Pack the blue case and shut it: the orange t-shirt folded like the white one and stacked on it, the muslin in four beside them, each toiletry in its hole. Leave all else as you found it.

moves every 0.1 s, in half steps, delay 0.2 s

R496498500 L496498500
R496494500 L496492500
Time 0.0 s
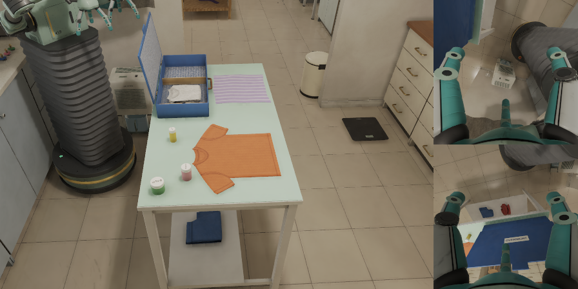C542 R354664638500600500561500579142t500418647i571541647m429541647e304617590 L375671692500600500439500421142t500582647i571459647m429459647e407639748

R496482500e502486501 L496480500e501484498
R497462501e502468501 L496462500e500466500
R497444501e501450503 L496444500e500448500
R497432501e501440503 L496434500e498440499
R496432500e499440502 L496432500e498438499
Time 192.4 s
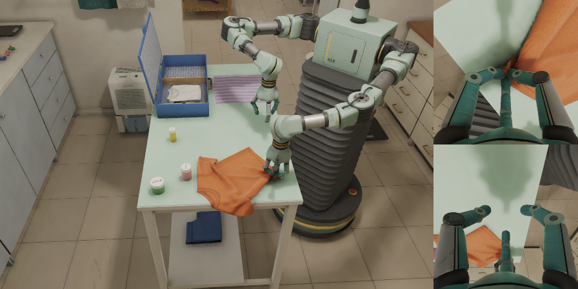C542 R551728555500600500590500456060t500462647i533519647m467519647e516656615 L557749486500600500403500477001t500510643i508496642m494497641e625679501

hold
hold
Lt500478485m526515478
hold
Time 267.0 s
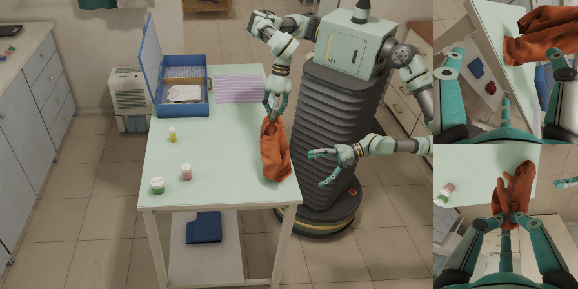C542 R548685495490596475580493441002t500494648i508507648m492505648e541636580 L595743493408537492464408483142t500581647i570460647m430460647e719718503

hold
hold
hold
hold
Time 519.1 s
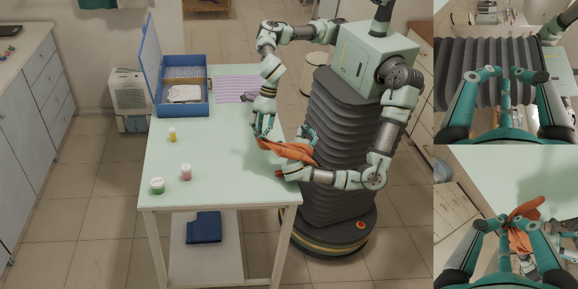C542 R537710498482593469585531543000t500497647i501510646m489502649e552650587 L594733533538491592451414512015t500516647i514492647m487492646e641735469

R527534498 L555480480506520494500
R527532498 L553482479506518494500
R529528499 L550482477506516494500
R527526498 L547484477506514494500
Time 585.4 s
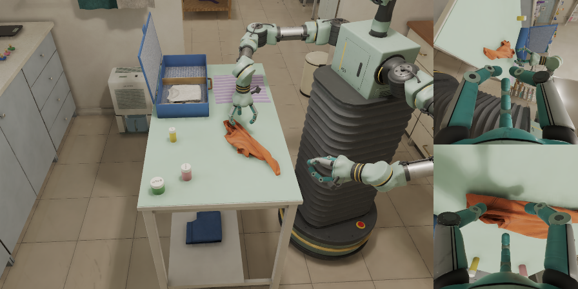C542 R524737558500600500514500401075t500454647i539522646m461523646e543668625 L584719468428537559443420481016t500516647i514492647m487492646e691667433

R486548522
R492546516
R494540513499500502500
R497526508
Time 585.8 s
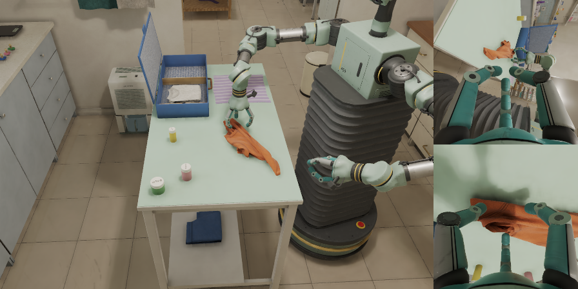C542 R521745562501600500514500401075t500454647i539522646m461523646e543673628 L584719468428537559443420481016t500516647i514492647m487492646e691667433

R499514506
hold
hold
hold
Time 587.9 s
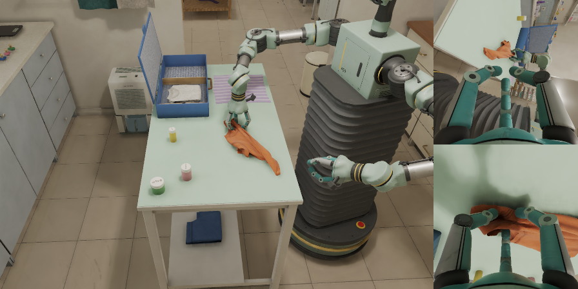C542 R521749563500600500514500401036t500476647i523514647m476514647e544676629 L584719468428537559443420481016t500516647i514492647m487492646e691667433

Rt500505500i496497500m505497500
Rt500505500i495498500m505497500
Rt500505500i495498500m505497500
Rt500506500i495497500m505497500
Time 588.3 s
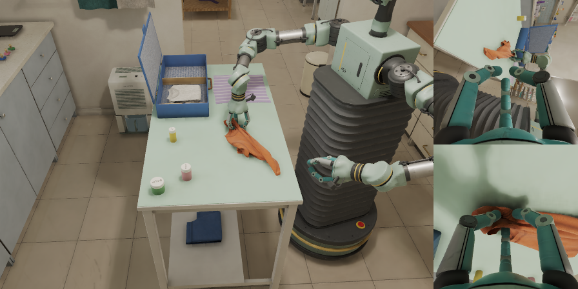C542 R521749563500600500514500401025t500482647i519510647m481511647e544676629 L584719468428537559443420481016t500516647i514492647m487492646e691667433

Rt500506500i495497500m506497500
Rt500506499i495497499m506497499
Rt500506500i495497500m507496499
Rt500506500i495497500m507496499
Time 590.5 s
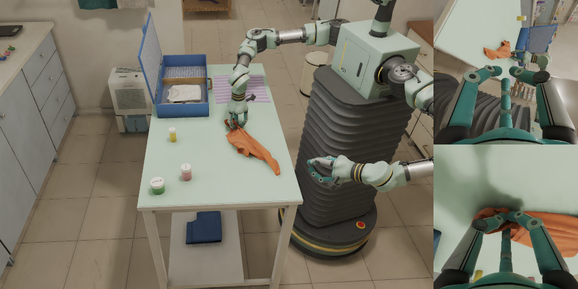C542 R521749563500600500514500401005t500494648i510506648m488508649e544676629 L584719468428537559443420481016t500516647i514492647m487492646e690667433

R510434492500492500500
R512430491500492500500
R515426488498490499500
R518422486498486499500
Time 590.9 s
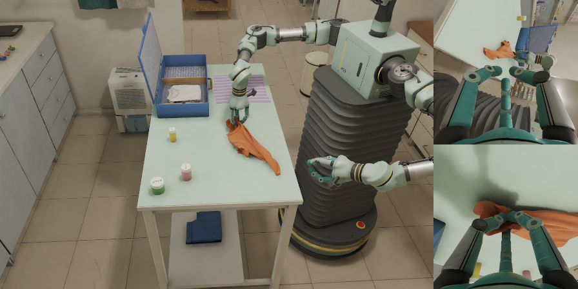C542 R522741562500600500517500401004t500494648i509506648m489508648e543671628 L584719468428537559443420481016t500516647i514492647m487492646e691667433

R522420483500484500500
R528418482500482500500
R531418481500482500500
R533418481500482500500
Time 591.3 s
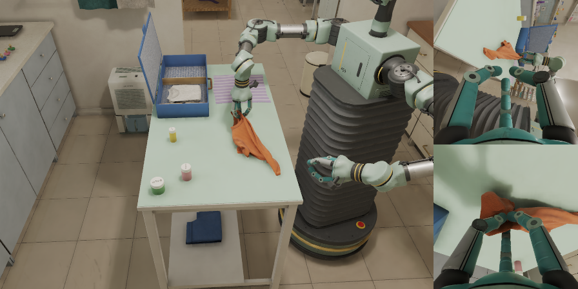C542 R524729559500600500524500403004t500494648i510506648m488507648e543663627 L584719468428537559443420481016t500516647i514492647m487492646e691667433

R537420478500484500500
R538422477500484500500
R538426477500484500500
R540432478500484500500
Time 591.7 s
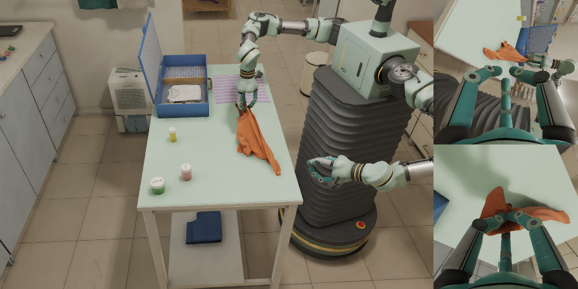C542 R529716555500600500533500406004t500494648i510506648m488507648e544655625 L584719468428537559443420481016t500516647i514492647m487492646e691667433

R539438479500486500500
R538444481500488500500
R534450483500488500500
R530458486501490498500
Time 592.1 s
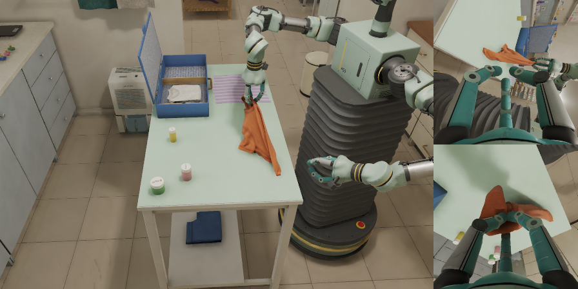C542 R535705551500600500541500409004t500494648i509506648m488507648e545647621 L584719468428537559443420481016t500516647i514492647m487492646e691667433

R520472491
hold
R504494500498498499500
hold
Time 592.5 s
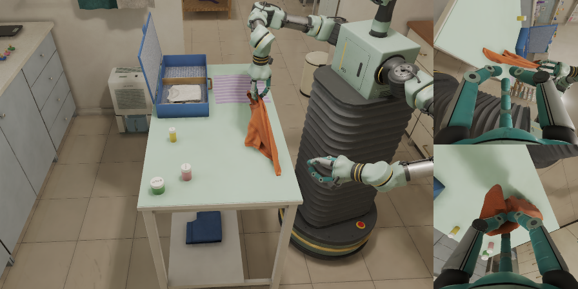C542 R540698548500600500546500411004t500495648i509506648m488507648e546642619 L584719468428537559443420481016t500516647i514492647m487492646e690667433

hold
hold
hold
hold
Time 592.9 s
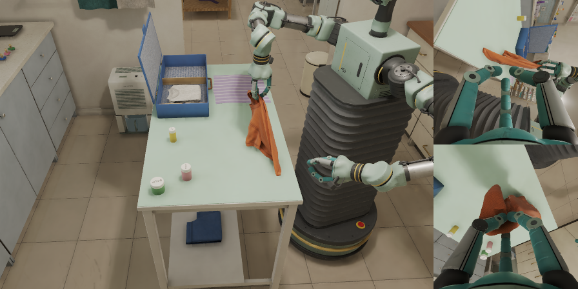C542 R540698548501600500547499412004t500495648i509506648m488507648e546642618 L584719468428537559443420482016t500516647i514492647m487492646e690667433

hold
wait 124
R510492506499498502500
R517486511499496502500
R527480514500494500500
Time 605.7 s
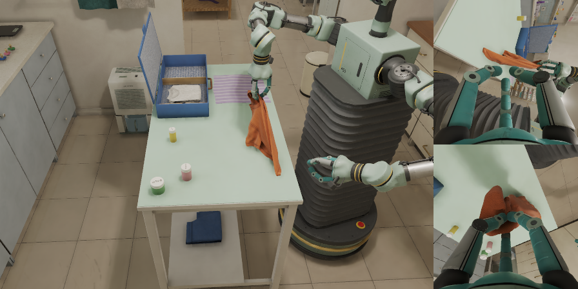C542 R540698548501600500547499412004t500495648i509506648m488507648e546642618 L584719468428537559443420481016t500516647i514492647m487492646e691667433

R532476517500492500500
R536474518500492500500
R538474519500492500500
R533476518500492500500
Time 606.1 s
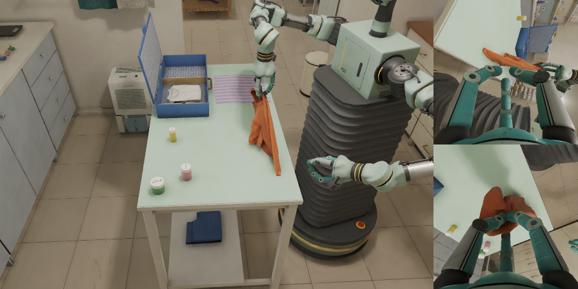C542 R544695550500600500550500414004t500495648i509506648m488507649e546641620 L584719468428537559443420481016t500516647i514492647m487492646e691667433

R529480518500492500500
R519484512
R511490509
hold
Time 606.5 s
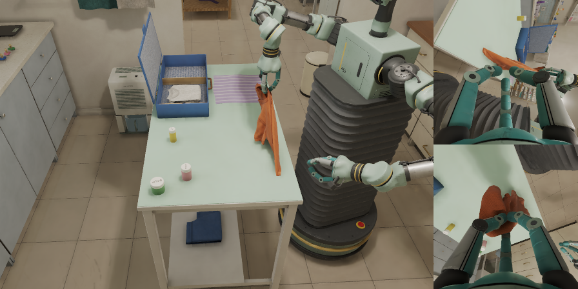C542 R549692552500600500554500416004t500495648i509506648m488507649e547638622 L584719468428537559443420481016t500516647i514492647m487492646e691667433

hold
R502496504
hold
hold
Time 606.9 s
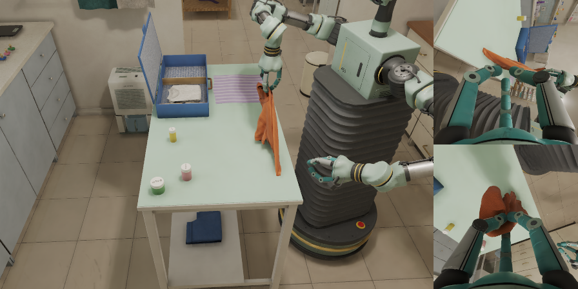C542 R550692552500600500555500416004t500495648i509506648m488507649e547638623 L584719468428537559443420481016t500516647i514492647m487492646e690667433

hold
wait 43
R491500506
R481506507499500502500
R469512509500500504500
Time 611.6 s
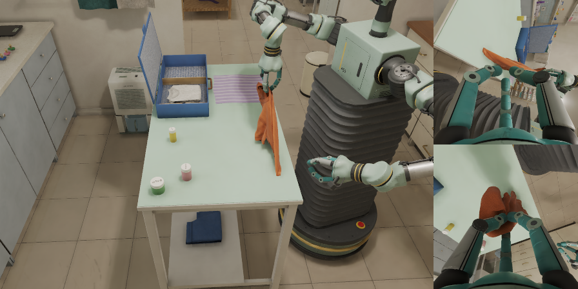C542 R550692552500600500555500416004t500495647i509506648m488507649e547638623 L584719468428537559443420481016t500516647i514492647m487492646e691667433

R464516508
R457518509499500506500
R455520507499500506500
R454522506499500506500
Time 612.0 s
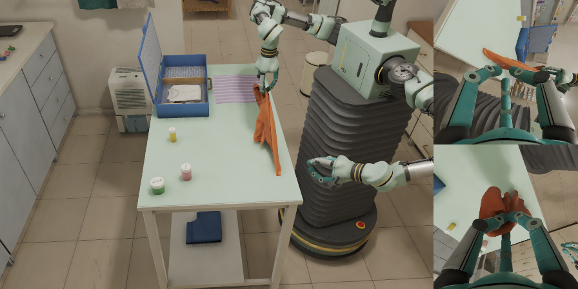C542 R546694553499600500555500416004t500495647i509506648m488507649e547639624 L584719468428537559443420481016t500516647i514492647m487492646e691667433

R451526507499500506500
R447530505497500508500
R446532504497500508500
R444534503497500508500
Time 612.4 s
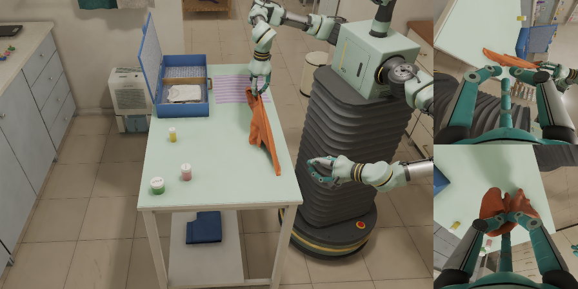C542 R538698553496600499554502416004t500495647i509506648m488508649e546641624 L584719468428537559443420481016t500516647i514492647m487492646e690667433

R444536503497500508500
R444538503496500510500
R443540500498500511500
R445544501498500511500
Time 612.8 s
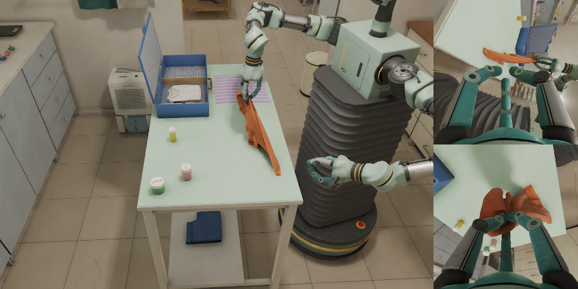C542 R529704553492600498554503416004t500495647i509506648m488508649e545645625 L584719468428537559443420481016t500516647i514492647m487492646e690667433

R447546498498500511500
R448548496496500510500
R448548493496500510500
R450550490497500508500
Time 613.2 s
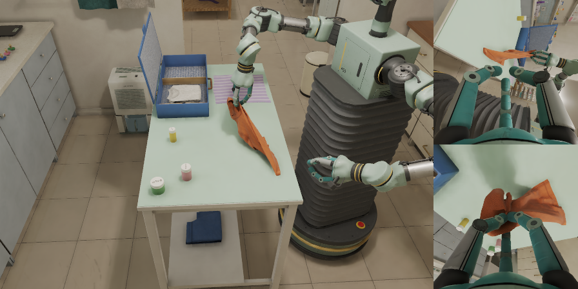C542 R519711553486599497554505416004t500495647i509506648m489508649e544650624 L584719468428537559443420481016t500516647i514492647m487492646e691667433

R451550488499500509500
R455552486499500509500
R456552484498500511500
R458552484496500510500
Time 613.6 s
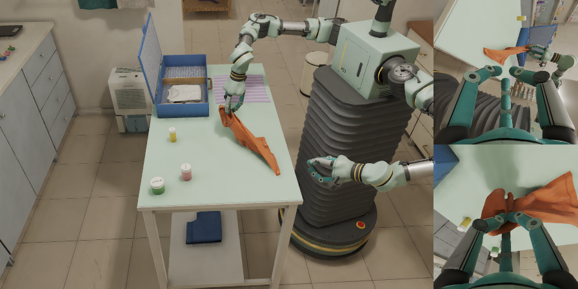C542 R510720551482598496554506416004t500495647i509506648m489508649e543656621 L584719468428537559443420481016t500516647i514492647m487492646e691667433

R461550483496500510500
R465548481497500508500
R468546480497500508500
R471544479497500508500
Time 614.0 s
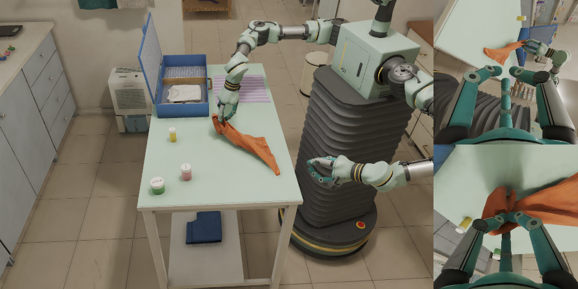C542 R503728548478597495554508416004t500495647i509506648m489508649e543663616 L584719468428537559443420481016t500516647i514492647m487492646e691667433

R472544480497500508500
R474540481
R477538483499500506500
R481532486499500506500
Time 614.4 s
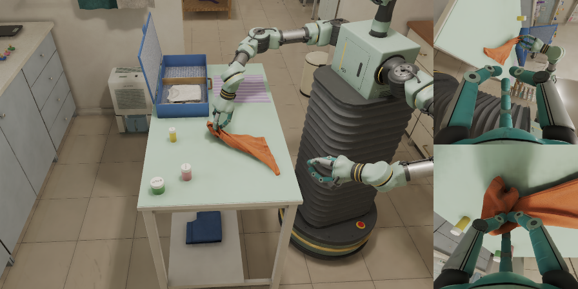C542 R498736544474596494553509416004t500495647i509506648m489508649e544669611 L584719468428537559443420481016t500516647i514492647m487492646e691667433

R485530486499500506500
R491518492
R495508497
hold
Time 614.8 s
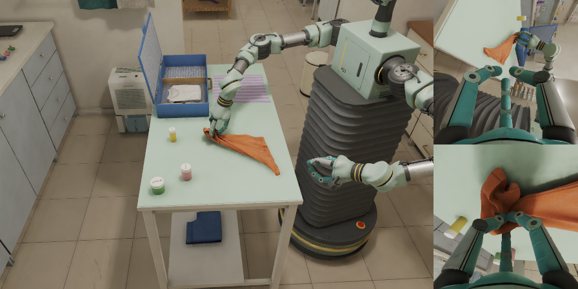C542 R494743541471596493553510416004t500495647i509506648m489508649e545673606 L584719468428537559443420481016t500516647i514492647m487492646e691667433

hold
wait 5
R502498504t500513491i482488487m520487486
Rt500493498i500499495m503497494
Rt500477500i518509499m484508498
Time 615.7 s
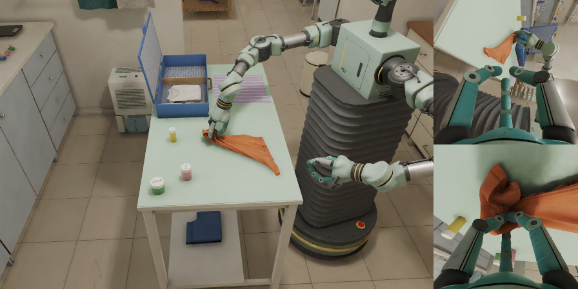C542 R493744540470595493553510416004t500495647i509506648m489508649e546674605 L584719468428537559443420481016t500516647i514492647m487492646e691667433

R501498503t500473500i523513500m479512499
Rt500472500i523514501m478512500
Rt500485499i512507500m488506500
Rt500494500m496502500
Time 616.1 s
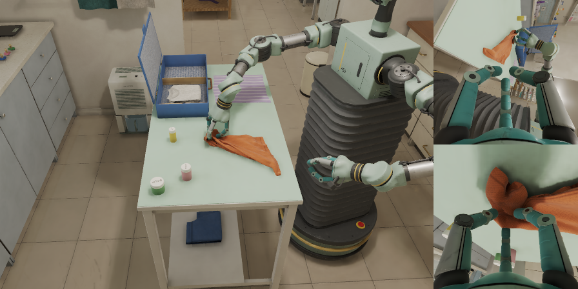C542 R493744540470595493553510416043t500472647i526515647m474515647e546674605 L584719468428537559443420481016t500516647i514492647m487492646e691667433

hold
hold
Ri499500500
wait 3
R504478505
R508460505501500498500
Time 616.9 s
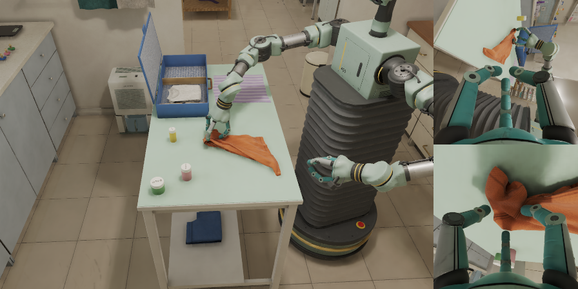C542 R493744540470595493553510416061t500462647i533519647m467519647e546675605 L584719468428537559443420481016t500516647i514492647m487492646e691667433

R512438507500500496500
R515430510501500494500
R521428508501500494500
R527432510501500494500
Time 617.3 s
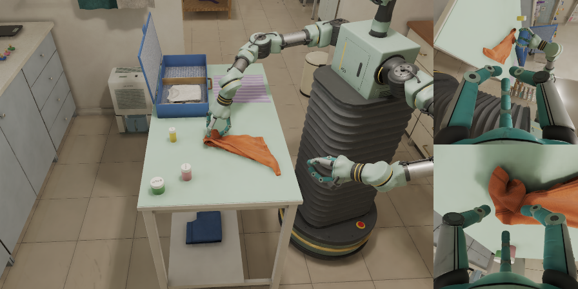C542 R494738541471596493553510416061t500462647i533519647m467519647e545671606 L584719468428537559443420481016t500516647i514492647m487492646e691667433

R534446510501500491500
R540458511503500488500
R549470512504500486500
R561474512504500486500
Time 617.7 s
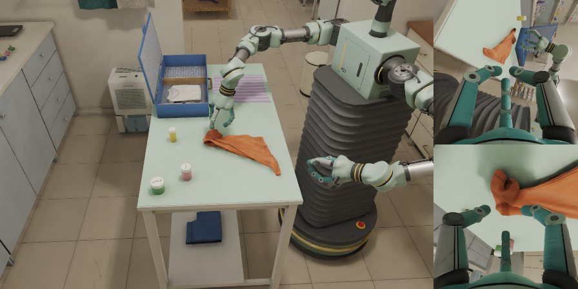C542 R498728542475597494553508416061t500462647i533519647m467519647e544664608 L584719468428537559443420481016t500516647i514492647m487492646e691667433

R571478514503500483500
R580478515503500483500
R588482515503500483500
R593484513503500483500
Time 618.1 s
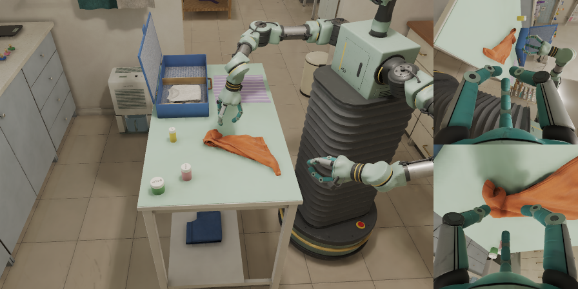C542 R508724543483598496554506416061t500462647i533519647m467519647e544660611 L584719468428537559443420481016t500516647i514492647m487492646e691667433

R598488514504500486500
R598488514504500486500
R597492511503500488500
R592492511503500488500
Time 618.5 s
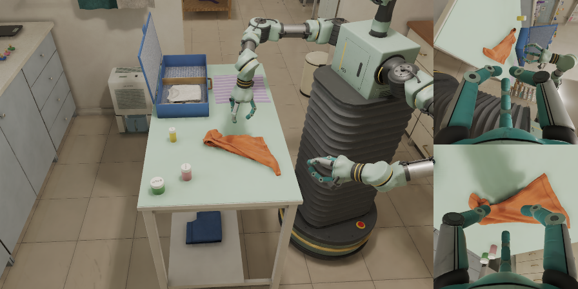C542 R523722545491600498554503416061t500462647i533519647m467519647e544658615 L584719468428537559443420481016t500516647i514492647m487492646e691667433

R585496511502500489500
R574496511502500489500
R551498508
hold
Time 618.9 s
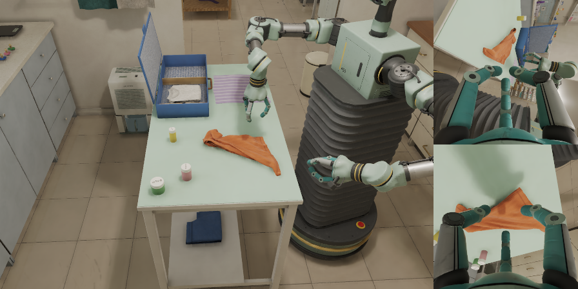C542 R538721546498600499555501416061t500462647i533519647m467519647e544658617 L584719468428537559443420481016t500516647i514492647m487492646e691667433

hold
hold
hold
R502498501500494500500
R503498499500486500500
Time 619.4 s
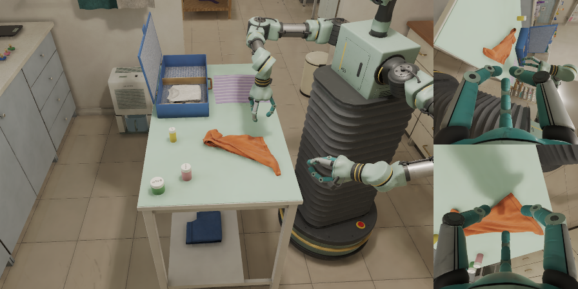C542 R543721547500600500555500416061t500462647i533519647m467519647e543658618 L584719468428537559443420481016t500516647i514492647m487492646e690667433

R504498498500478500500
R502500497500474500500
R503502495500470500500
R501504494500468500500
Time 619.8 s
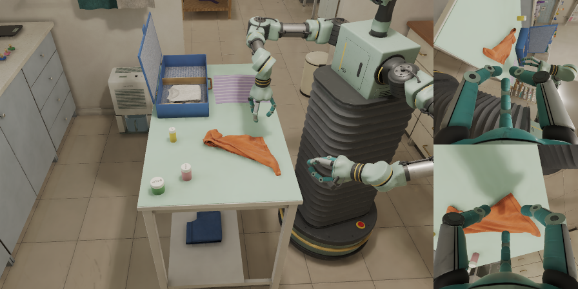C542 R543722546500600500561500421061t500462647i533519647m467519647e544658617 L584719468428537559443420481016t500516647i514492647m487492646e690667433

R503506495500464500500
R503510495500462500500
R503514495500458500500
R504518493499458502500
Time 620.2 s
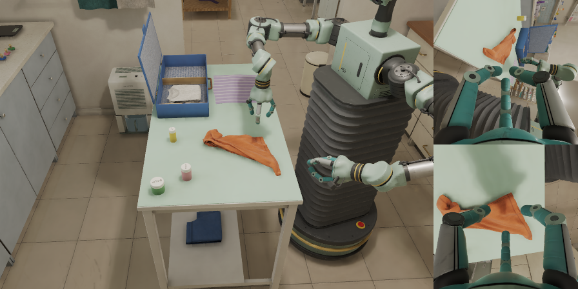C542 R543723545500600500574500433061t500462647i533519647m467519647e544657616 L584719468428537559443420481016t500516647i514492647m487492646e690667433

R503520492499456502500
R503524492500456500500
R501528494500454500500
R501532494500454500500
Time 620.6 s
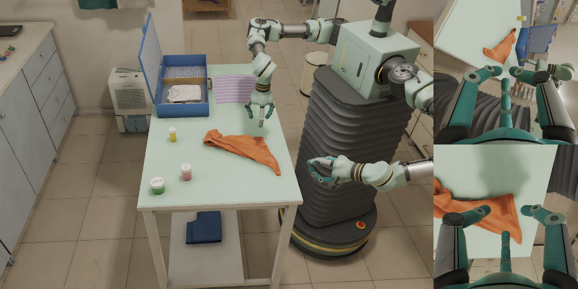C542 R543726543500600500588500453061t500462647i533519647m467519647e544658614 L584719468428537559443420481016t500516647i514492647m487492646e690667433

R503534495500454500500
R504536493500456500500
R504538493497458501500
R501540494497458501500
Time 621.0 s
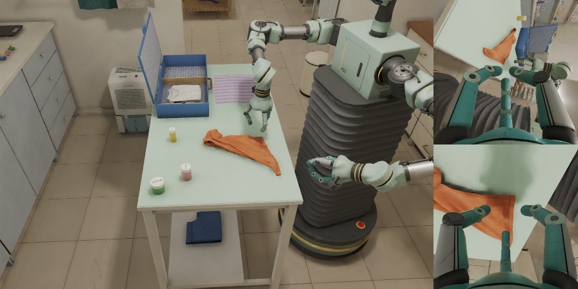C542 R543731542500600500597500477061t500462647i533519647m467519647e544660612 L584719468428537559443420481016t500516647i514492647m487492646e691667433

R500540496499460502500
R500540496500464500500
R503542495500470500500
R503544495500476500500
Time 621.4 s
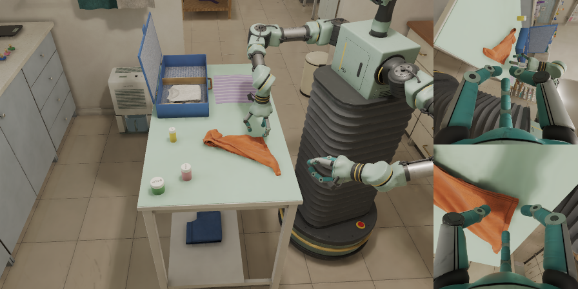C542 R543738541500600500600500501061t500462647i533519647m467519647e544663610 L584719468428537559443420481016t500516647i514492647m487492646e691667433

R502550497
R503554499
R502542501
R502522501
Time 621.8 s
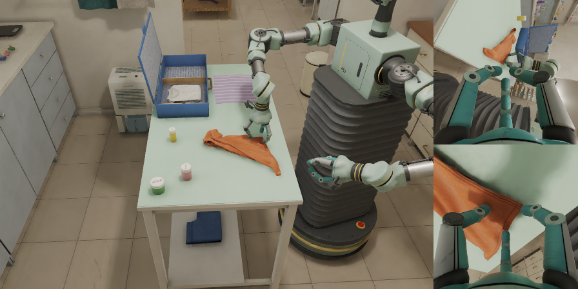C542 R544746539500600500599500514061t500462647i533519647m467519647e545667608 L584719468428537559443420481016t500516647i514492647m487492646e691667433

hold
hold
Rt500504500i497498500m504498500
Rt500505500i496497500
